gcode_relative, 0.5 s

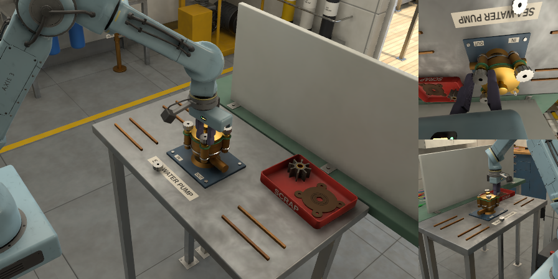R 547 -181 117, 0 0 -100, -13 99 0, 25. Base. Camera 31 -811 717, 52 60 -60, 78 -63 4

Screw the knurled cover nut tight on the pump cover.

G91 G1 X10.7 Y-5.7 Z-0.2 A0.1 B-0.1 C-62.5 S15.0
